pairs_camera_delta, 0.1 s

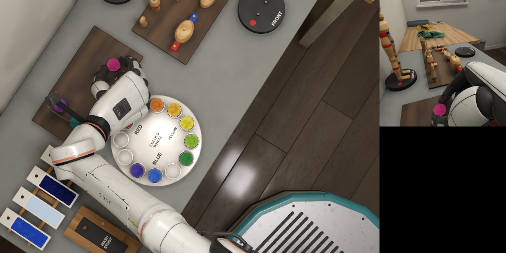R -175 -140 1337, -24 -51 83, 90 -43 -1, 12, tips 22 42 177, 22 90 179, 9 61 106, -14 57 94, -30 56 85. Base. Camera 1357, 0 -7 -100

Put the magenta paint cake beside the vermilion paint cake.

position x=+0 y=+0 z=-4 rotation rx=-0.1 ry=+0.0 rz=+0.0 grip=-12 thumb thumb_x=+0 thumb_y=+7 thumb_z=-2 index index_x=+1 index_y=-7 index_z=-2 middle middle_x=+0 middle_y=-1 middle_z=-5 ring ring_x=+0 ring_y=+0 ring_z=-4 little little_x=+1 little_y=+1 little_z=-4
